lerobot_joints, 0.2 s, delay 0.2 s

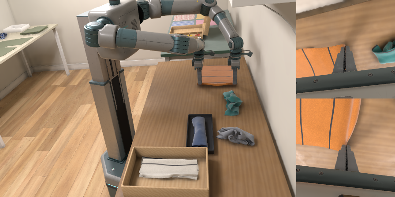R joints 79 -18 -112 77 83 -69 84, 447 242 30, 0 0 -100, 26 -96 0, 3. L joints 87 38 -119 82 91 -59 60, 659 299 29, 0 0 -100, 26 -96 0, 3. Torso joints 787. Base. Camera 1029 -1303 895, -47 73 -50, 87 48 -13
{"right_j1.pos": 78.8, "right_j2.pos": -18.1, "right_j3.pos": -112.2, "right_j4.pos": 77.4, "right_j5.pos": 82.7, "right_j6.pos": -69.3, "right_j7.pos": 83.7, "right_grip.pos": 2, "left_j1.pos": 86.5, "left_j2.pos": 37.6, "left_j3.pos": -118.7, "left_j4.pos": 82.2, "left_j5.pos": 91.2, "left_j6.pos": -58.8, "left_j7.pos": 60.2, "left_grip.pos": 2, "t1.pos": 786.7, "forward.pos": 0.0, "left.pos": 0.0, "turn_left.pos": 0.0}

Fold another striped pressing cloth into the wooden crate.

{"right_j1.pos": 83.4, "right_j2.pos": -17.4, "right_j3.pos": -108.4, "right_j4.pos": 82.1, "right_j5.pos": 85.4, "right_j6.pos": -72.6, "right_j7.pos": 85.0, "right_grip.pos": 0, "left_j1.pos": 92.5, "left_j2.pos": 40.6, "left_j3.pos": -119.5, "left_j4.pos": 87.9, "left_j5.pos": 93.1, "left_j6.pos": -61.8, "left_j7.pos": 61.7, "left_grip.pos": 4, "t1.pos": 787.1, "forward.pos": -0.1, "left.pos": -0.1, "turn_left.pos": 0.0}
